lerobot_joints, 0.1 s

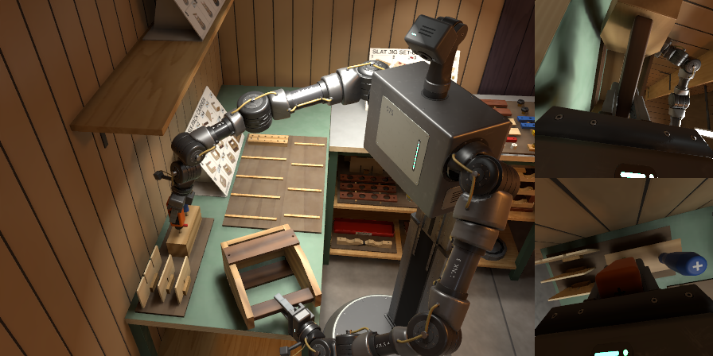R joints 82 14 -101 32 -65 -8 138, 745 -315 170, 28 -16 -95, -48 -88 0, 42. L joints 35 30 -79 64 4 45 -47, 528 75 77, 27 -96 0, 0 0 100, 19. Torso joints 910. Base. Camera 822 851 1264, -25 -72 -65, -93 36 -3
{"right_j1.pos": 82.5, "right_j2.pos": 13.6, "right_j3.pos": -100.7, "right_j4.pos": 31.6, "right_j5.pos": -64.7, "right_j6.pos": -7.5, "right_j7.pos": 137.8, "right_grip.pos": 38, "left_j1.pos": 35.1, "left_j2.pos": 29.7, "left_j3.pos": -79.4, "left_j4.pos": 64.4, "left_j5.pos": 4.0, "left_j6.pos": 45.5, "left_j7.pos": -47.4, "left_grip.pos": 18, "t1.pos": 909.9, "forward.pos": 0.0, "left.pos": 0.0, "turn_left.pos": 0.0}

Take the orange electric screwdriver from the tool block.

{"right_j1.pos": 82.9, "right_j2.pos": 14.3, "right_j3.pos": -100.2, "right_j4.pos": 32.9, "right_j5.pos": -65.0, "right_j6.pos": -7.8, "right_j7.pos": 138.2, "right_grip.pos": 29, "left_j1.pos": 35.2, "left_j2.pos": 29.7, "left_j3.pos": -79.5, "left_j4.pos": 64.4, "left_j5.pos": 3.9, "left_j6.pos": 45.7, "left_j7.pos": -47.4, "left_grip.pos": 0, "t1.pos": 910.1, "forward.pos": -0.1, "left.pos": 0.0, "turn_left.pos": 0.0}
